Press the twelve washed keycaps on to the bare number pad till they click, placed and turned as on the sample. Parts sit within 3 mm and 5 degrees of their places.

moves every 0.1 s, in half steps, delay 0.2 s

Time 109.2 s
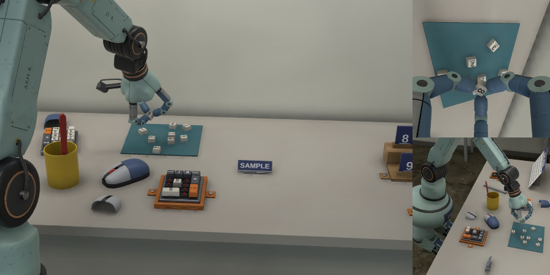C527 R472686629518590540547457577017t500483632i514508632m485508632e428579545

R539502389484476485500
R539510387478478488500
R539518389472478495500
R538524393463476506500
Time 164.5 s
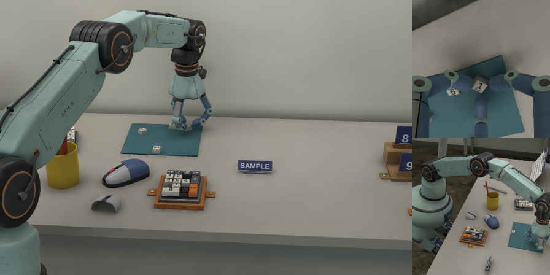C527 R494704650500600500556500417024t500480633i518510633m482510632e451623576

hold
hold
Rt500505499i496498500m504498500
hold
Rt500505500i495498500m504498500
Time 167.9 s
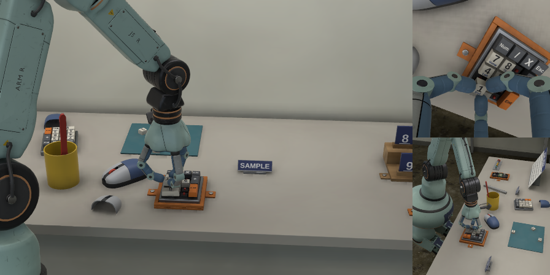C527 R485696566500600500600500492016t500484632i514507633m486508633e432573531

R500510502500502500500
R500510502
R500508500
hold
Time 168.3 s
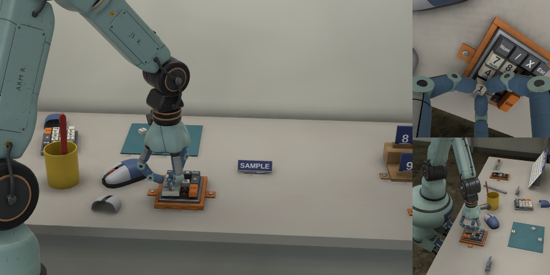C527 R484697567500600500600500492016t500484632i514507633m486508633e432573532

hold
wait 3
Ri499500500
Ri499500500m501500500
Rt500498500i502501500m498501500
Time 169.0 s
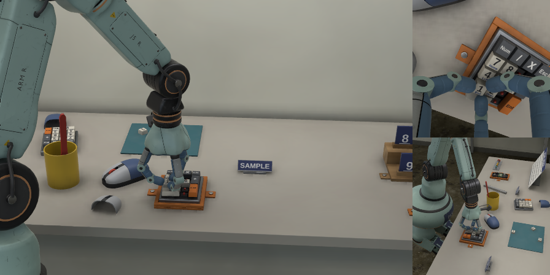C527 R484698567500600500600500491016t500484632i514507633m486508632e433574532

Rt500497500i503502500m497502500
Rt500497500
hold
hold
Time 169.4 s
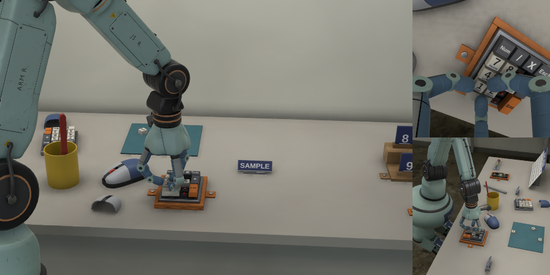C527 R484698567500600500600500491020t500482632i516508633m484509632e433574532

hold
R500498500
R500494500
R500494500
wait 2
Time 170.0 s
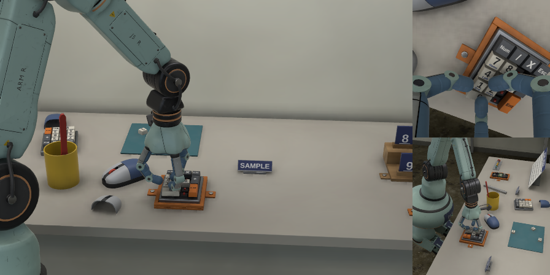C527 R484697567500600500600500491023t500480632i517509633m483510632e433574532

Rt500505501i495498500m504498500
hold
Rt500505500i495498500m504498500
Rt500504500i495497500m504497500
Rt500504500i496497500m504497500
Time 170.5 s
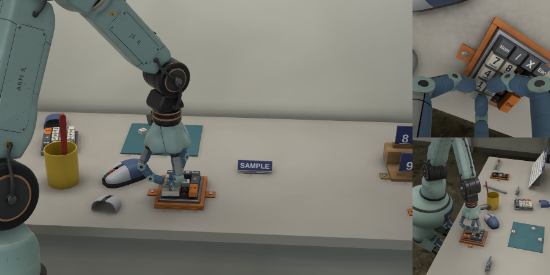C527 R484697567500600500600500491015t500485633i513508633m486509632e432573532

Rt500504500i495497500m504497500
Rt500505500i495497500m504498500
Rt500505500i495497500m504498500
Rt500505500i496498500m504498500
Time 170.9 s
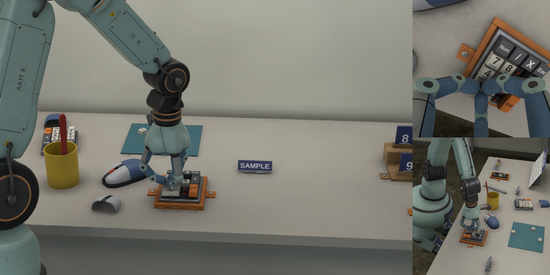C527 R484697567500600500600500491005t500489633i508505633m490506633e432573532

Rt500505500i497498499m504497500
Rt500502499m501499499
R498500502t500504497i494496496m504498497
R496502501
R498504502
